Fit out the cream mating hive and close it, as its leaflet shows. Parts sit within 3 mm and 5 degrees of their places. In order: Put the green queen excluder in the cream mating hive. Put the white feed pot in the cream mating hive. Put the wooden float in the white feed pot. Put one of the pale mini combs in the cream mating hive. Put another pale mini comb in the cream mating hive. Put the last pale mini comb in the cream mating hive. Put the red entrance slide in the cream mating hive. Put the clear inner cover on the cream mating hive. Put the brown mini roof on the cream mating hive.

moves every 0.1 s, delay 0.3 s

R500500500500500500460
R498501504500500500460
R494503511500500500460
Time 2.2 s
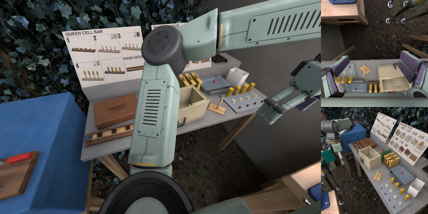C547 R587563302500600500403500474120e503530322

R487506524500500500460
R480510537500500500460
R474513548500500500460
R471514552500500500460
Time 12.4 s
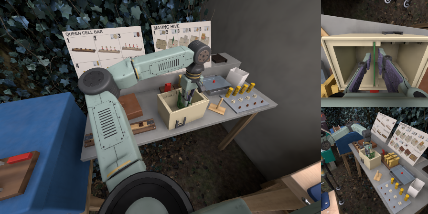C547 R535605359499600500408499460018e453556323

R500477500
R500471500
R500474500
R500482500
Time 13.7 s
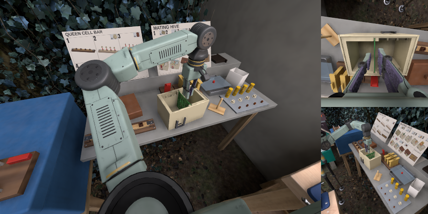C547 R535591359499600500408499460018e455550322

B550471453
B555468446
B556467445
B557466444
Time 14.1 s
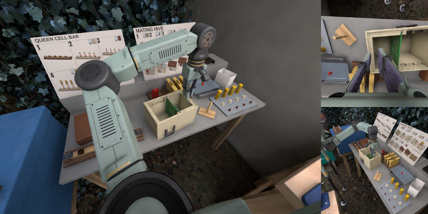C547 R535591359500600500408499460018e452550318

B554468447
B549471452
B543475458
B534480467
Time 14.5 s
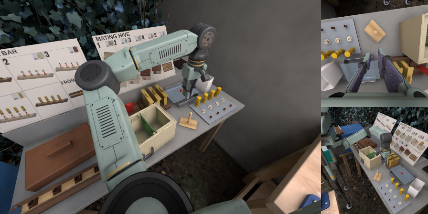C547 R535591359499600499408499460018e455550322

B523487478
B511494489
hold
hold
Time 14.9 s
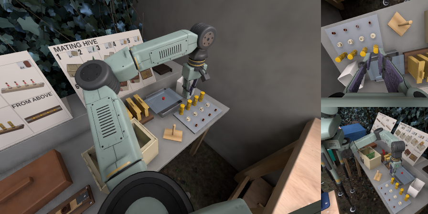C547 R535592359499600499408499460018e455549322

hold
hold
hold
hold
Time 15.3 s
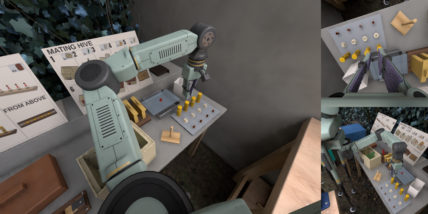C547 R535591359499600500408499460018e455550322

R500500504500495500540
R501500509500489500500
R502500518500479500500
R502500524500470500500
R502500529500464500500
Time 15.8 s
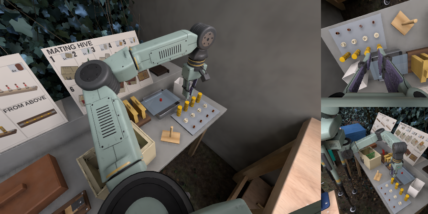C547 R535591360499600500409499458019e455550322

R502500531501461500500
R502500532501461500500
R502500532501461500500
R503501532501461500500
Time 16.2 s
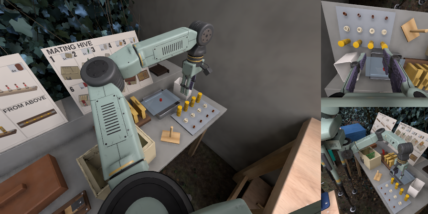C547 R536591371500600499438499422053e462547324

R503502532501461500500
R502502532501461500500
R502503532501461500500
R502504532501460501500
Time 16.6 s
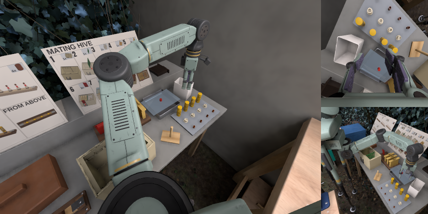C547 R537591382500600499483499401058e468546326

R503506531501461501500
R503509530501463500500
R502512528501467500500
R501514521501475500500
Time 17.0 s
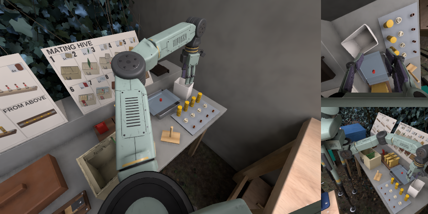C547 R538593396500600499539499408058e479547329

R501514512501485500500
R500510505
hold
hold
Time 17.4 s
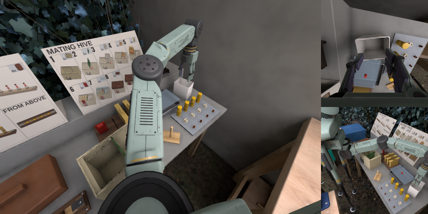C547 R538598407500600499578499438058e490551332

hold
hold
hold
R500506500
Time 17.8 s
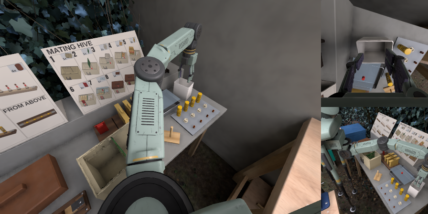C547 R539599408500600500580500440058e490552333

R500513500
R500523500
R500527501
R499525500
R500518500500500500522
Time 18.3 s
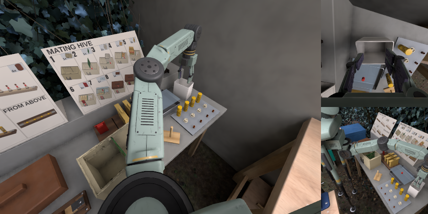C547 R539603408500600500580500440058e489554333

R500509500
hold
R500500500
hold
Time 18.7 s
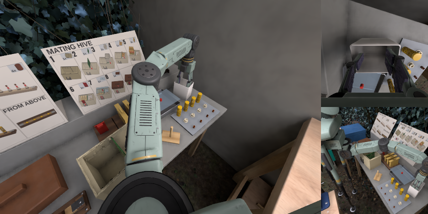C547 R538612408500600500580500440059e487557334

hold
hold
hold
hold
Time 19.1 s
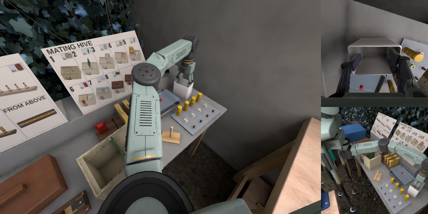C547 R539612408500600500580500440074e487557334

hold
R500493500
R500484500
R500472500
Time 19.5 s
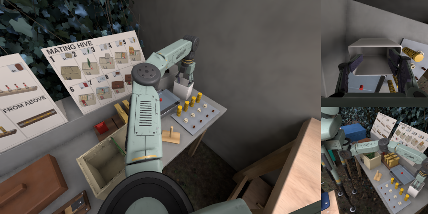C547 R538612408500600500580500440075e487557334

R500463499
R500451498
R499444493
R496442483
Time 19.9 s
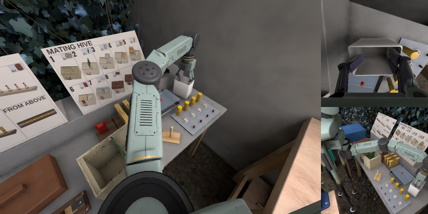C547 R538604408500600500580500440075e489553333

R493448473
R489461463
R488476458
R490489464
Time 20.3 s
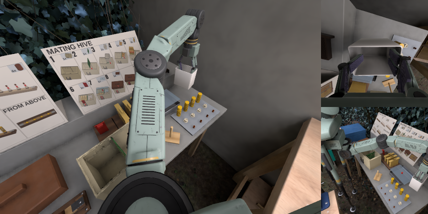C547 R538585405500600500580500440075e491545330

R493496475
R497500487499500500500
hold
hold
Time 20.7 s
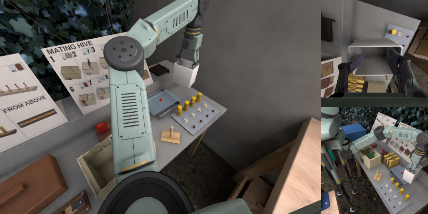C547 R533572388500600501580500440075e474535323

hold
hold
B498500500
B491499502
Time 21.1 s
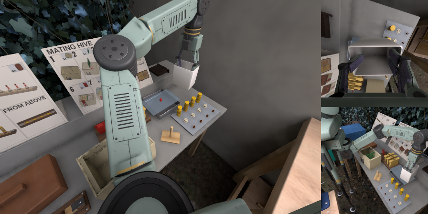C547 R533572386500600500580500440075e473534322

B477498505
B461497509
B449495511
B444494512
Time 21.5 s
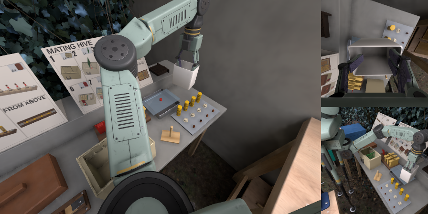C547 R533573386500600500580500440075e473535320

B445494512
B454496510
B466497508
B483498504
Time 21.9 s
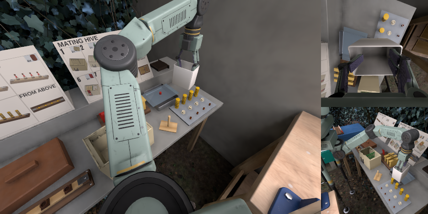C547 R533572386500600500580500440075e473535323

hold
hold
hold
hold
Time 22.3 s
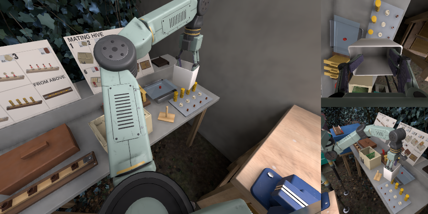C547 R533572386500600500580500440075e473535323

hold
hold
R493500495
R485500489500501500500
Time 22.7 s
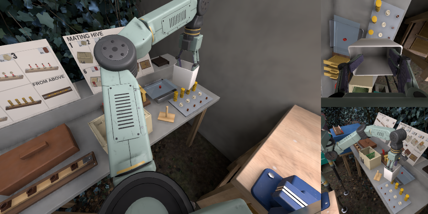C547 R533572386500600500580500440075e473535322

R471500479500502500500e464502488
R461500471500503500500e453507483
R451499465499504500500e445507475
R448499463499504500500
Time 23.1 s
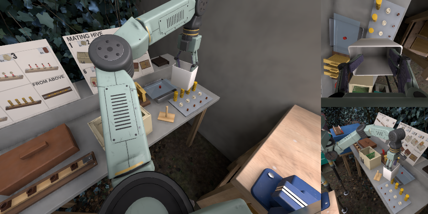C547 R530573384500600500579500439075e469534321

R447499462499504500500
R447500461499504500500
R448500462499504500500
R447500461499504500500
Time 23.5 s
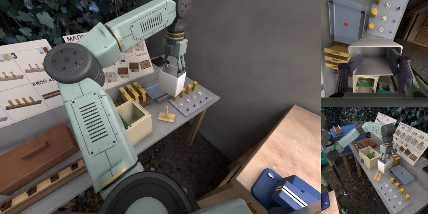C547 R512573371500600501576500435075e448536311

R447500461498504500500e463505451
R448500462498504500500e468505450
R451501465499504500500e472510453
R457503468499503500500e477514459
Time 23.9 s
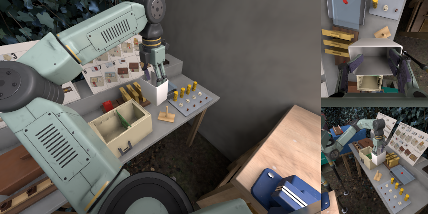C547 R490573355500600501572501431075e429538293

R470506478
R484509489499501501500
R494507496
hold
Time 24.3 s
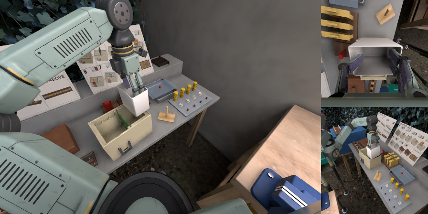C547 R468573339501600501568500427075e415544271

R500500500
hold
hold
hold
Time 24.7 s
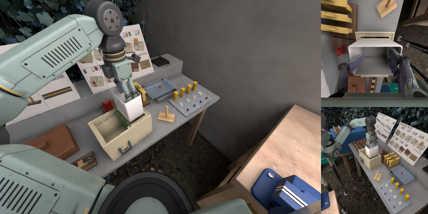C547 R466576338500600500568500427075e414545270

R500505500499500499500
R500511501498501499500
R500522501499501499500e497507499
R501530501e497500491
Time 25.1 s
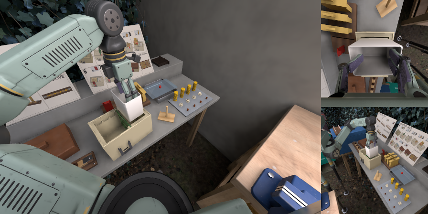C547 R466576338500600499568499427075e414545270

R500537500e496503490
R500539499
R500540500
R500539500
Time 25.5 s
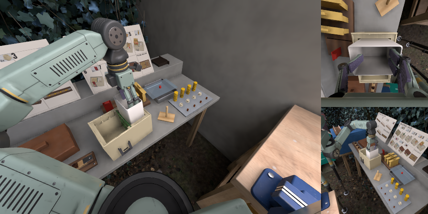C547 R466586338501600498567498426075e413547269

R500533500
R500526499
R500516500
R499509500
